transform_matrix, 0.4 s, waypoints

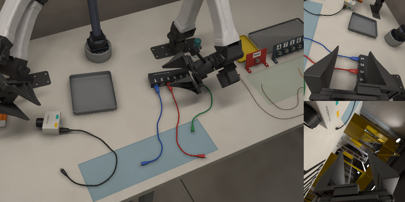R 288 -282 125, 88 42 -23, -13 68 72, 60. L 271 170 110, -12 -88 -46, -99 10 8, 75. Camera 1041 -243 1063, -56 26 -78, 35 93 6
right matrix: -0.455 -0.134 0.880 0.288 0.604 0.680 0.415 -0.282 -0.655 0.720 -0.229 0.125; gripper: 0.060
left matrix: 0.029 -0.992 -0.125 0.271 -0.462 0.097 -0.882 0.170 0.886 0.084 -0.455 0.110; gripper: 0.075

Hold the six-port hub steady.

right matrix: -0.659 -0.042 0.751 0.292 0.593 0.585 0.553 -0.208 -0.462 0.810 -0.361 0.124; gripper: 0.053
left matrix: -0.450 -0.881 -0.144 0.262 -0.422 0.352 -0.835 0.182 0.787 -0.315 -0.530 0.105
